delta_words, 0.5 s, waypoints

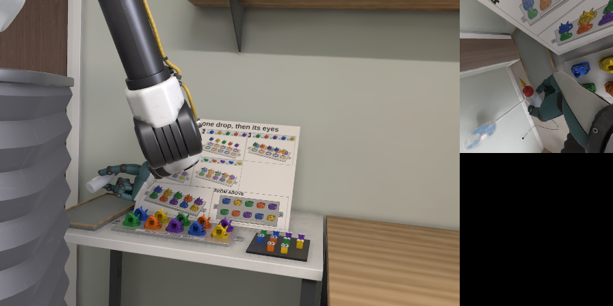R -301 228 1043, -100 1 -7, -3 88 48, 14, tips 15 27 125, 15 67 125, 7 45 62, -10 43 56, -22 42 51. Base. Camera 336, 1 13 99, 100 -6 0

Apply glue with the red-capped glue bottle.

R left 12 down 10 away 9 tipaway 31 ccw 6 tipright 13 close 14t500510498i501490498m500500500r500499501l500500500 B500500500
